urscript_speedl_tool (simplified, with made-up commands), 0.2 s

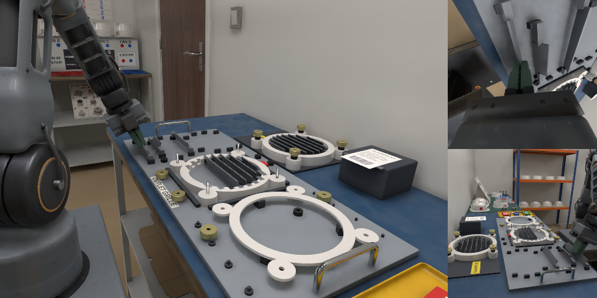R -221 282 798, 36 91 19, 81 -41 43, 2. Base. Camera 1129, 1 35 94, 100 -3 0

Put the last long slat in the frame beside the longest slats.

speedl(in_tool([-0.002, 0.029, -0.063, 0.00, 0.00, 0.00]), a=5)
rq_move(255)
set_base([0.000, 0.000, 0.00])
